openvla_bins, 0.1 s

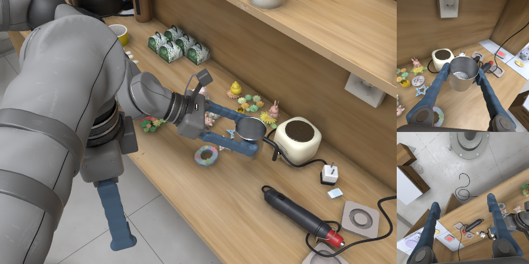R -122 99 529, -1 66 75, -28 -72 64, 124. L 110 7 794, 89 31 32, -2 74 -67, 66. Camera 767, 1 -66 -75

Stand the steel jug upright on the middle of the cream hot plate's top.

128 128 128 128 128 128 255 143 121 135 128 126 126 103
